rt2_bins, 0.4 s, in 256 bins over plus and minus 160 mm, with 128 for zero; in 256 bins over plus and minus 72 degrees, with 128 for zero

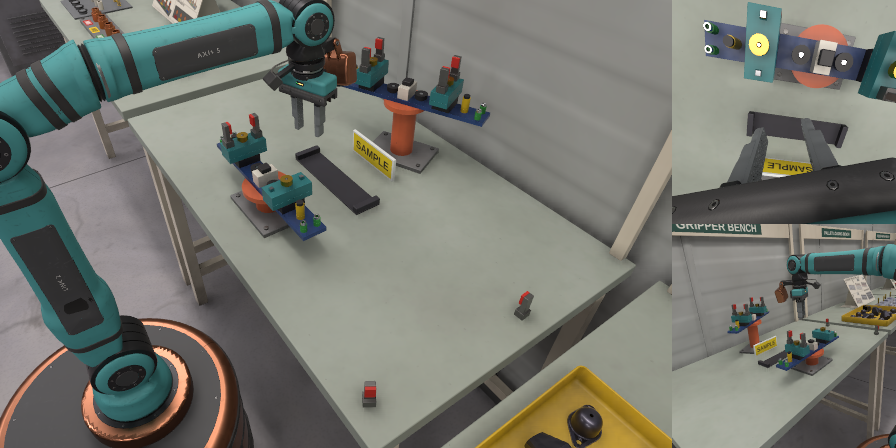R 571 50 222, 0 1 -100, -51 86 1, 40. Base. Camera 220 -806 787, 32 67 -67, 90 -44 0

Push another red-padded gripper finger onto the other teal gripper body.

0 163 59 124 128 128 151 161 128 128 128
